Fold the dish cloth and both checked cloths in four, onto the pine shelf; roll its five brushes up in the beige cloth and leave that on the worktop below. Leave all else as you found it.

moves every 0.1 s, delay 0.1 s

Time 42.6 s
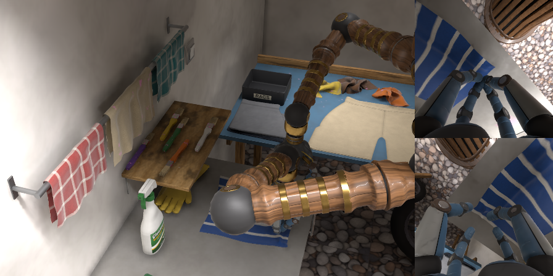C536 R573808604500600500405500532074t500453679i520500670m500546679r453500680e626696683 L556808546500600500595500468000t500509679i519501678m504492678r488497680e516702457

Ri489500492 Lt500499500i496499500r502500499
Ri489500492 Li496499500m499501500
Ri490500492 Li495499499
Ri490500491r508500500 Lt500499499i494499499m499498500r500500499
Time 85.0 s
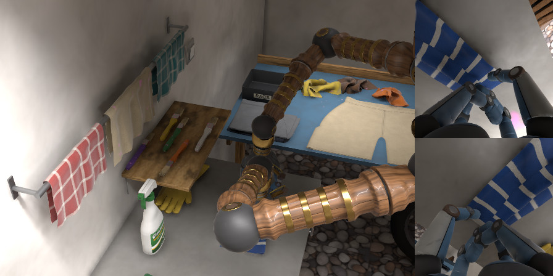C536 R544817601498600501402498519025t500475675i473500610m500520679r515500640e608706673 L537817547499600500597501478026t500525675i473500610m500480679r512500640e518710451

R497500500500500501500 L497500499
R498500499500500501500 L498499500500500501500e499497503
R498500500 L498499500e499497503
R499500500501499501500 Le499498502
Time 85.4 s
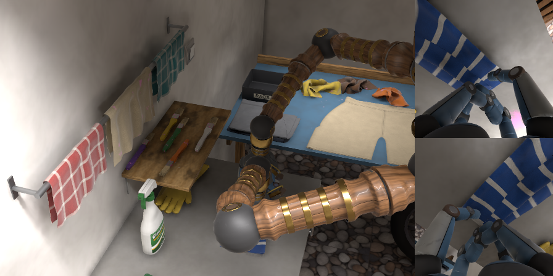C536 R542817601497600501402497519025t500475675i473500610m500520679r515500640e608706672 L535817547498600501597502477026t500525675i473500610m500480679r512500640e518709451

L500500499500499501500
R500500499 L500500500
R501501499 L501501499
R501502499 L501503499
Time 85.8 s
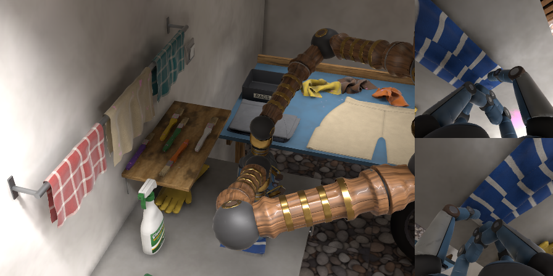C536 R541817601496600502402496518025t500475675i473500610m500520679r515500640e607706672 L534817547497600501598504478026t500525675i473500610m500480679r512500640e517708452

R501503499 L501504499
R501504499 L501504499
R501504500 L501504499
hold
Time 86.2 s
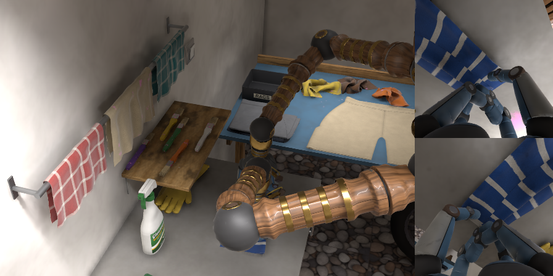C536 R541819601496600502402496518025t500475675i473500610m500520679r515500640e607708672 L534819547497600501598503478026t500525675i473500610m500480679r512500640e518710452

hold
hold
hold
R501500499 L501501500
R501501499 L501502500
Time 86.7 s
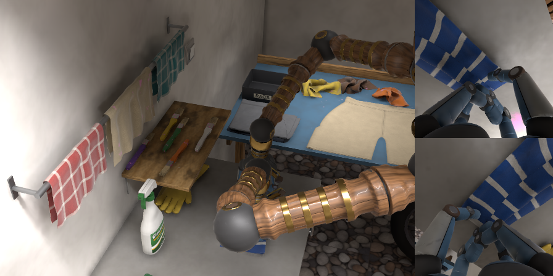C536 R541820601496600502402496518025t500475675i473500610m500520679r515500640e607708672 L534820547497600501598504478026t500525675i473500610m500480679r512500640e518710452

L501502499
R500500499 L500502499
L500502499
R501500499 L501502499
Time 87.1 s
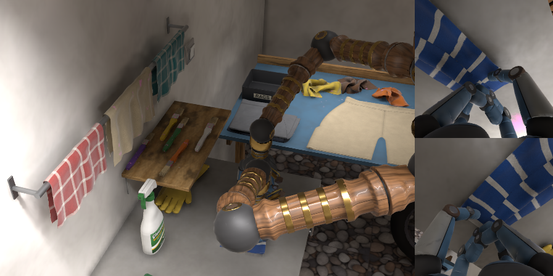C536 R541820601496600502402496518025t500475675i473500610m500520679r515500640e607708672 L534821547496600501598504478026t500525675i473500610m500480679r512500640e518711452

R501501499 L501502499
L501502499
hold
R501500499
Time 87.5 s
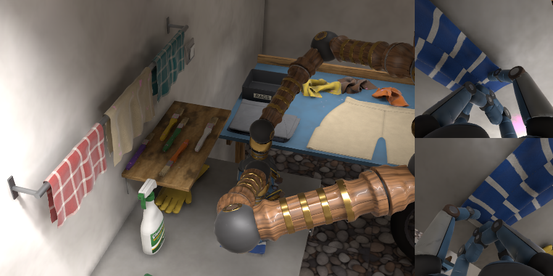C536 R541821601496600502402496518025t500475675i473500610m500520679r515500640e607709672 L534822547496600501598504478025t500525675i473500610m500480678r512500640e518711452

L502502499
R501500499
R501501499
L501501499
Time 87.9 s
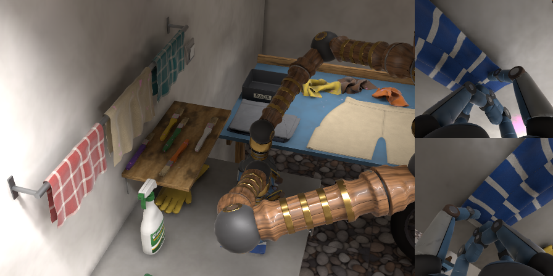C536 R541821601496600502402496518025t500475675i473500610m500520679r515500640e607709671 L534822547496600501598504478024t500525675i473500610m500481678r512500640e518712452

hold
hold
R501500500500500502500 L502501499501501501500
R501501500501501503500 L502502499501501502500
R502502499501501504500 L502502499501500503500
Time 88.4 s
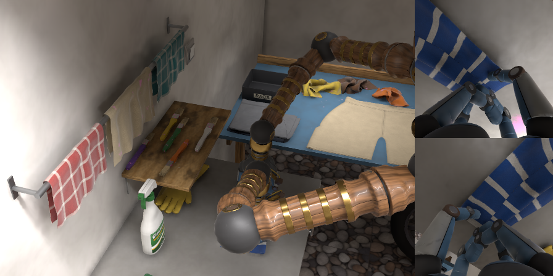C536 R541822601495600502402495518025t500475675i473500610m500520679r515500640e608709672 L534822547495600501597505478024t500525675i473500610m500481678r512500640e518712452

R502502499501501505500 L502502499502500504500
hold
hold
R500502499500500501500
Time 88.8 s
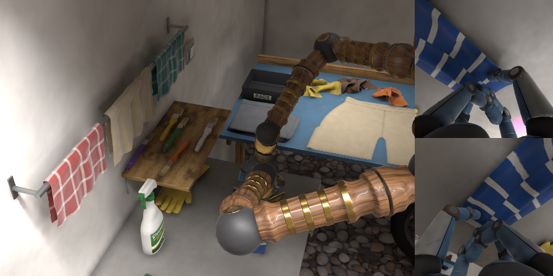C536 R541822601490599503402489519024t500476675i473500610m500519678r515500640e610711673 L534822547491600504597510477024t500524675i473500610m500481678r512500640e518712451

hold
L501502499
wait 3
Lm500494500
hold
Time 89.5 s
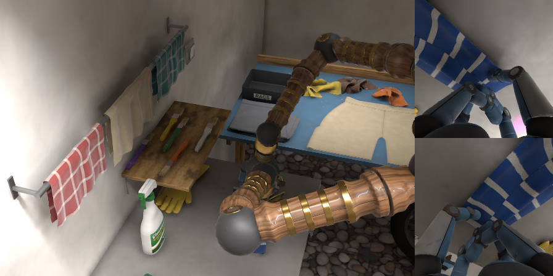C536 R541822601489599503403488519023t500477675i473500610m499519678r515500640e610711673 L534822547491600504597510477023t500524675i473500610m500481678r512500640e518712451

Lm500494500
Lm500494500
Lm500494500
Lm500494499
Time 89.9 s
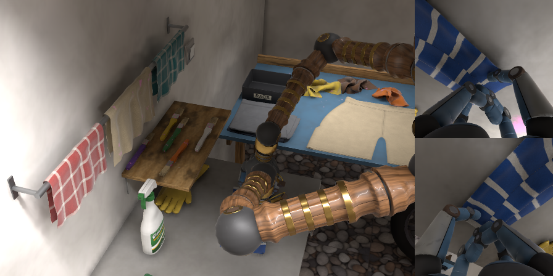C536 R541822601489599503403488519023t500477675i473500610m499519678r515500640e610711673 L534822547491600504597509477028t500524674i473500610m500476677r512500640e518712451

Lm500494499
Lm500493500
Lm500491501
Lm500491502
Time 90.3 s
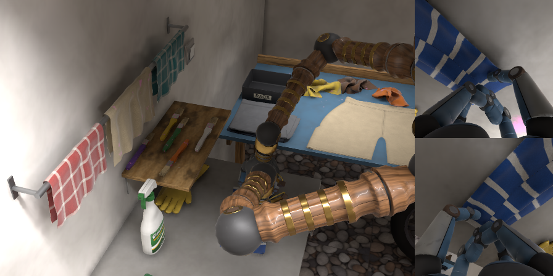C536 R541822601489599503403488519023t500477675i473500610m499519678r515500640e610711673 L534822547491600504597509477035t500524674i473500610m500469676r512500640e518712451

Lm500490502
Lm500490501
Lm500490501
Rm501506500 Lm500490501
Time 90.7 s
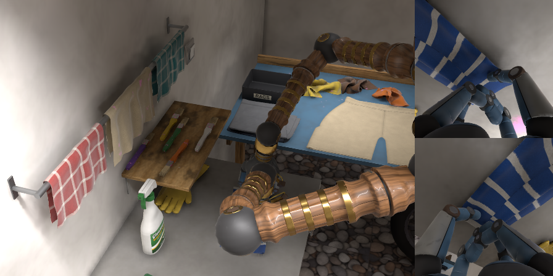C536 R541822601489599503403488519023t500477675i473500610m499519678r515500640e610711673 L534822547491600504597509477044t500524674i473500610m500460678r512500640e518712451

Lm500492501
hold
Rm500506500
Rm500506500
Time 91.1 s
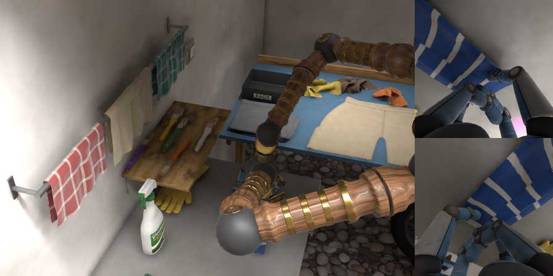C536 R541822601489599503403488519027t500477674i473500610m500523678r515500640e610711673 L534822547491600504597509477055t500524674i473500610m500449679r512500640e518712451

Rm500506500
Rm500506500
Rm500506499
Rm500507500 Lt500499498
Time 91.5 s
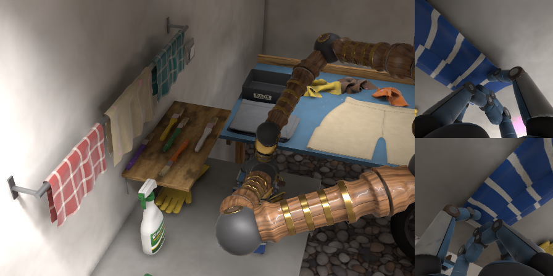C536 R541822601489599503403488519033t500477674i473500610m500529678r515500640e610711673 L534822547491600504597509477056t500524674i473500610m500448679r512500640e518712451

Rm500508501 Lt500498497
Rm500509501
Rm500509501 Lt500500499
Rm500509501 Lt500501501
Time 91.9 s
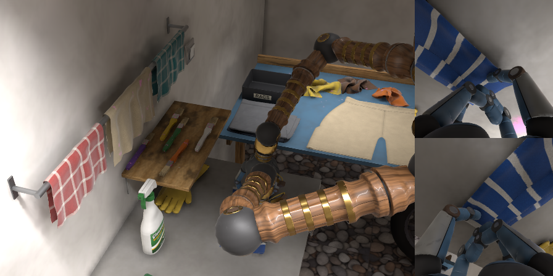C536 R541822601489599503403488519041t500477674i473500610m500538678r515500640e610711673 L534823547491600504597510478054t500522671i473500610m500448679r512500640e518712451

Rm500507501 Lt500501502
Lt500502502
L501501499t500501502
R501502500500500499500 L500502499t500499499
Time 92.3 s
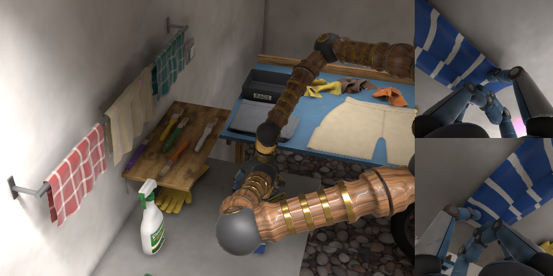C536 R541822601489599503403488519049t500477674i473500610m500545679r515500640e610711673 L534823547491600504597510478055t500523673i473500610m500448679r512500640e518712451

R500502500 Lt500498498
R500501500500500499500t500498501 L500502499499499499500
R500502500500500498500 Lt500501500
L501503499500500498500
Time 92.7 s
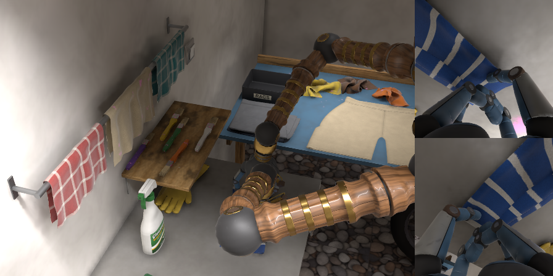C536 R541822601490599503402490519050t500477674i473500610m500547679r515500640e609711672 L534823547491600503597510478053t500521671i473500610m500449678r512500640e518713451

R500501500500500499500 L501503499500500498500t500502502
R501502500 L501502499499500498500t500502502
hold
Lt500499499
